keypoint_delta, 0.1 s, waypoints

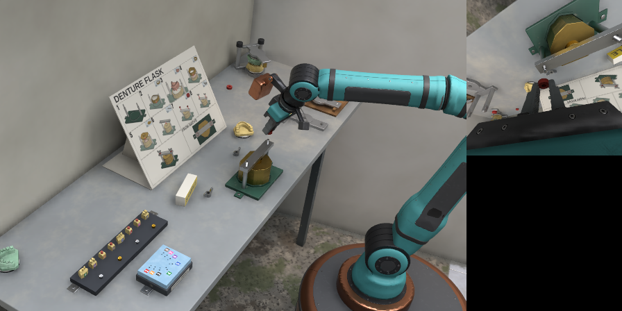R 193 994 1495, -31 90 29, -68 1 -73, 20. Camera 1142, 5 59 80, 100 -8 0

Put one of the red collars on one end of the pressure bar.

R502505494484501481512501509
